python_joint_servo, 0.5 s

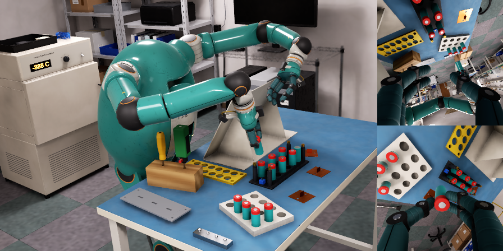R joints 75 67 -46 86 -72 87 103, 518 -225 225, 0 46 -89, -39 82 42, 16, tips 0 -16 145, 12 17 146, -12 18 146. L joints 94 64 -76 92 -38 58 1, 486 51 266, -11 -77 -63, 87 -38 32, 33, tips 0 26 146, 12 -24 146, -12 -24 147. Torso joints 473. Base. Camera 1053 -1454 793, -50 79 -35, 86 50 -8
right.servo_j([1.307, 1.168, -0.799, 1.507, -1.253, 1.518, 1.801])
right.gripper.move(0.016)
right.move_thumb(0.000, -0.016, 0.145)
right.move_index(0.012, 0.017, 0.146)
right.move_middle(-0.012, 0.018, 0.146)
left.servo_j([1.646, 1.112, -1.328, 1.600, -0.663, 1.010, 0.026])
left.gripper.move(0.033)
left.move_thumb(0.000, 0.026, 0.146)
left.move_index(0.012, -0.024, 0.146)
left.move_middle(-0.012, -0.024, 0.147)
torso.move(0.473)
base.move(0.000, 0.000, 0.000)

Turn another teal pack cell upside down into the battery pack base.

right.servo_j([1.164, 1.197, -0.624, 1.611, -1.000, 1.345, 1.804])
right.gripper.move(0.001)
right.move_thumb(0.000, 0.000, 0.139)
right.move_index(0.012, 0.006, 0.142)
right.move_middle(-0.012, 0.005, 0.142)
left.servo_j([1.447, 1.199, -1.121, 1.763, -0.402, 0.807, -0.037])
left.move_thumb(0.000, 0.025, 0.146)
left.move_index(0.012, -0.024, 0.147)
